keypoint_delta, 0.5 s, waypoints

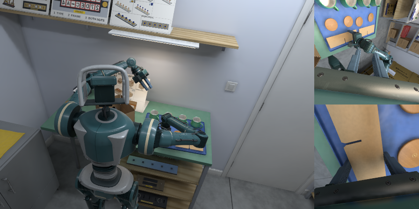R 151 1085 1047, 0 100 0, 14 0 99, 79. L 12 733 1190, 64 70 -31, 63 -71 -31, 30. Base. Camera 1104, 6 59 81, 100 -10 0

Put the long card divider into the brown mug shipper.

R506410512399474512480511459 L500500500 B500500500
